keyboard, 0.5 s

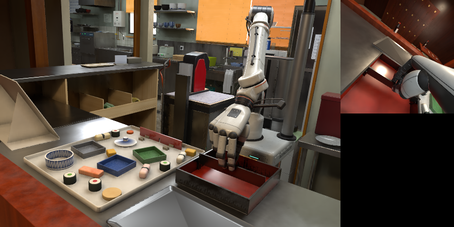R 216 410 844, -4 100 -6, -64 -7 -77, 0, tips 21 57 176, 33 77 178, 9 77 178, -14 61 79, -31 59 72. Base. Camera 1407, 1 28 96, 100 -5 0

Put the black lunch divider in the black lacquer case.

> f13
